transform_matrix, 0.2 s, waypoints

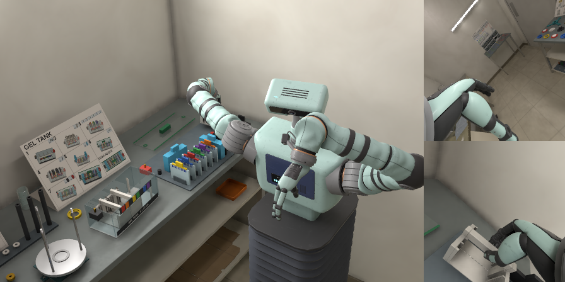R -381 -695 974, 0 -14 -99, -100 -2 0, 7, tips 12 29 104, 18 48 105, 4 49 105. L 452 187 1353, 0 0 -100, -100 0 0, 81, tips 13 10 103, 18 -89 104, 3 -90 105. Base. Camera 1356 685 2203, -66 -53 -54, -60 80 -4
right matrix: 0.020 -1.000 -0.001 -0.381 -0.990 -0.020 -0.139 -0.695 0.139 0.004 -0.990 0.974; gripper: 0.007; thumb: 0.012 0.029 0.104; index: 0.018 0.048 0.105; middle: 0.004 0.049 0.105
left matrix: 0.001 -1.000 0.004 0.452 -1.000 -0.001 0.002 0.187 -0.002 -0.004 -1.000 1.353; gripper: 0.081; thumb: 0.013 0.010 0.103; index: 0.018 -0.089 0.104; middle: 0.003 -0.090 0.105
base: 0.000 0.000 0.000

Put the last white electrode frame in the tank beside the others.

right matrix: 0.019 -1.000 -0.001 -0.367 -0.990 -0.019 -0.139 -0.697 0.139 0.004 -0.990 1.024; gripper: 0.000; thumb: 0.014 0.042 0.100; index: 0.017 0.040 0.102; middle: 0.004 0.045 0.103
left matrix: 0.001 -1.000 -0.001 0.453 -1.000 -0.001 -0.001 0.188 0.001 0.001 -1.000 1.352
